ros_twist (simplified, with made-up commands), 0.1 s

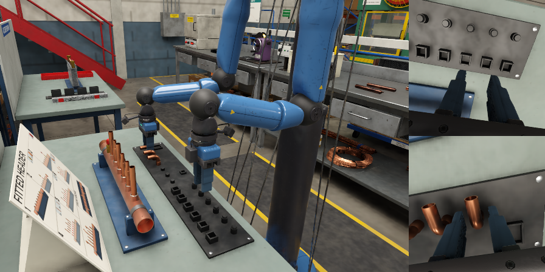R 429 -266 28, 0 0 -100, 9 -100 0, 34. L 381 221 129, 0 0 -100, -10 100 0, 32. Base. Camera 647 860 555, -36 -85 -38, -93 38 2

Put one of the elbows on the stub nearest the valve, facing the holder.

right_twist: {linear: {x: 0.001, y: -0.002, z: -0.003}, angular: {x: 0.00, y: 0.00, z: 0.00}}
right_gripper: {position: 0.000}
left_twist: {linear: {x: 0.000, y: 0.000, z: 0.000}, angular: {x: 0.00, y: 0.00, z: 0.00}}
left_gripper: {position: 0.032}
cmd_vel: {linear: {x: 0.000, y: 0.000}, angular: {z: 0.00}}
